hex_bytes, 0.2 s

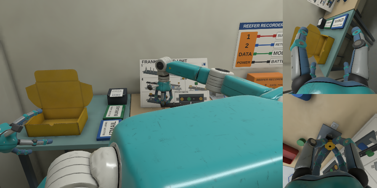R 109 453 930, 1 100 0, 27 0 96, 20, tips 0 -17 123, 17 0 122, 0 17 122, -16 0 123. L -366 349 517, 38 37 85, 87 19 -46, 126, tips 0 73 123, 73 0 123, 0 -73 123, -73 0 123. Base. Camera 532, -1 40 92, 100 3 0

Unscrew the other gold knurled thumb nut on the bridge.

8047FA7FF7F180F2A8F5F800800800800800800800800800800800800800800800800800800000800800800800800800800800800800800800800800800
